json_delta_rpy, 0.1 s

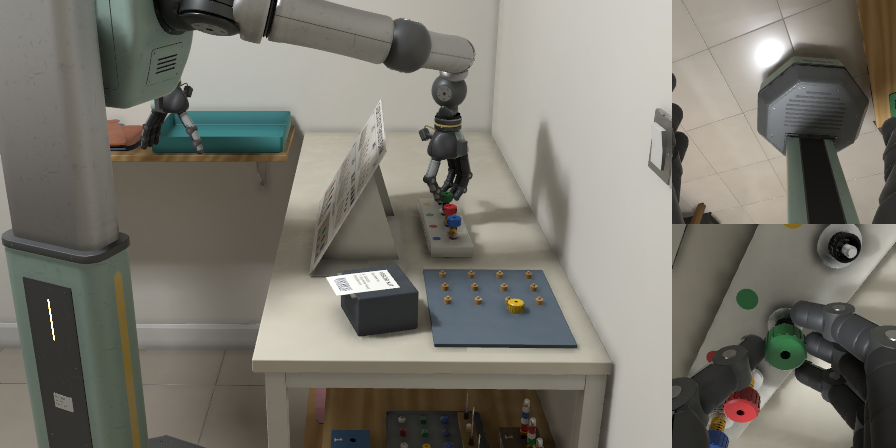R 544 -508 82, 0 0 -100, 88 -48 0, 24, tips 0 -21 145, 23 13 145, 0 21 147, -23 14 146. L 454 171 137, 0 0 -100, 0 -100 0, 126, tips 0 76 145, 23 -74 147, 0 -74 147, -23 -74 147. Base. Camera -1171 -1075 721, 83 41 -37, 44 -90 -1

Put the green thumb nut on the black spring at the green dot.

{"right": {"position": {"x": 0.6, "y": 0.1, "z": -0.4}, "rotation": {"roll": -0.2, "pitch": 0.2, "yaw": -11.5}, "grip": 0.07, "index": {"index_x": 0.0, "index_y": 0.9, "index_z": 1.3}, "middle": {"middle_x": 0.0, "middle_y": 2.0, "middle_z": 1.2}}}
